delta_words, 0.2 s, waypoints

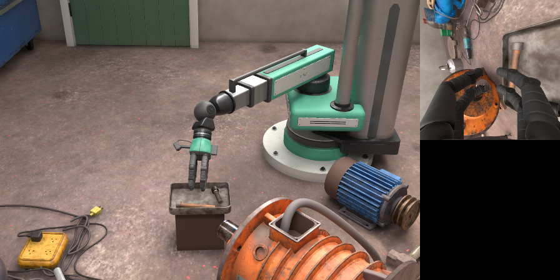R -49 925 1276, -10 67 -74, 3 75 67, 23, tips 18 -20 147, 18 19 147, -18 20 147, -18 -19 146. Camera 1184, 0 51 86, 100 1 0

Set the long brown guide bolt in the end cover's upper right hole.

R left 1 cw 1 tipright 2 open 1t500500500m500500500r500500500
